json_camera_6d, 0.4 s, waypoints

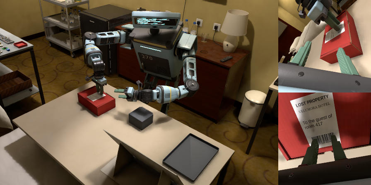R -279 -5 1817, -3 83 55, -70 -41 58, 30. L -138 8 1691, -91 -5 41, 32 53 79, 60. Base. Camera 1109, 3 -83 -56
{"right": {"position": [-0.279, -0.005, 1.817], "rotation": [-0.713, 0.372, -0.595, -0.701, -0.409, 0.584], "gripper": 0.030}, "left": {"position": [-0.138, 0.008, 1.691], "rotation": [0.259, -0.848, 0.462, 0.323, 0.527, 0.786], "gripper": 0.060}, "base": [0.000, 0.000, 0.000]}

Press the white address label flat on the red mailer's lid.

{"right": {"position": [-0.273, 0.000, 1.828], "rotation": [-0.713, 0.374, -0.594, -0.701, -0.409, 0.584], "gripper": 0.030}, "left": {"position": [-0.138, 0.008, 1.691], "rotation": [0.259, -0.848, 0.462, 0.323, 0.527, 0.786], "gripper": 0.060}, "base": [0.000, 0.000, 0.000]}
